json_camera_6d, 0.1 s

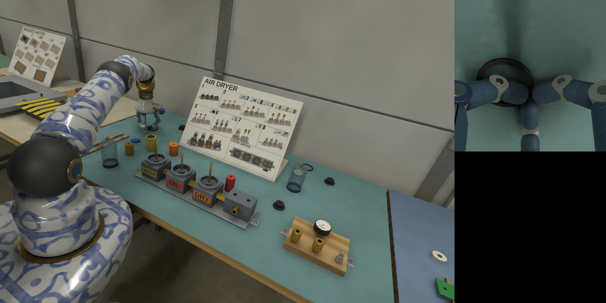R -365 -99 1136, -13 87 48, -85 15 -51, 7, tips 0 -11 132, 10 6 132, -10 6 132. Base. Camera 510, 13 -87 -48
{"arm": {"position": [-0.365, -0.099, 1.136], "rotation": [0.512, 0.477, -0.715, -0.849, 0.151, -0.507], "gripper": 0.007, "thumb": [0.000, -0.011, 0.132], "index": [0.010, 0.006, 0.132], "middle": [-0.010, 0.006, 0.132]}, "base": [0.000, 0.000, 0.000]}

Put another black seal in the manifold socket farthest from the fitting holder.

{"arm": {"position": [-0.365, -0.098, 1.137], "rotation": [0.512, 0.476, -0.715, -0.849, 0.151, -0.507], "gripper": 0.000, "thumb": [0.000, -0.008, 0.132], "index": [0.007, 0.004, 0.132], "middle": [-0.007, 0.004, 0.132]}, "base": [0.000, 0.000, 0.000]}
